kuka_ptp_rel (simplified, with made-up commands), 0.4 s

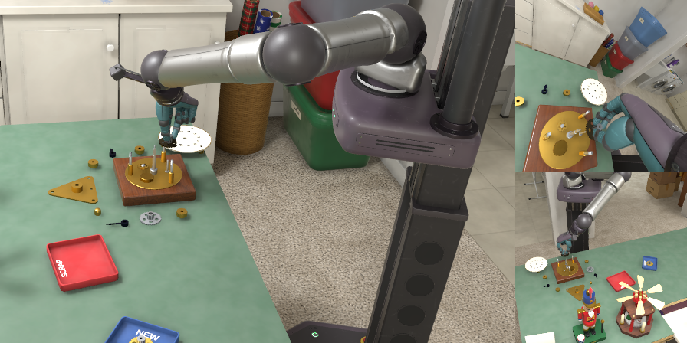R joints -56 81 -65 98 42 52 84, 498 -18 129, 0 0 -100, -16 -99 0, 4, tips 15 36 124, 24 54 125, 6 56 125, -9 40 59, -21 40 53. Torso joints 842. Base. Camera 260 1416 977, 2 -84 -54, -99 -9 11

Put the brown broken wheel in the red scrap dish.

PTP_REL {A1 -0.25, A2 0.97, A3 -0.47, A4 0.01, A5 1.33, A6 0.24, A7 -0.68}
GRIP(0.0)
SET_thumb({thumb_x -0.5, thumb_y -1.4, thumb_z -0.3})
SET_ring({ring_x -1.0, ring_y 0.7, ring_z -1.4})
SET_torso({t1 3.6})
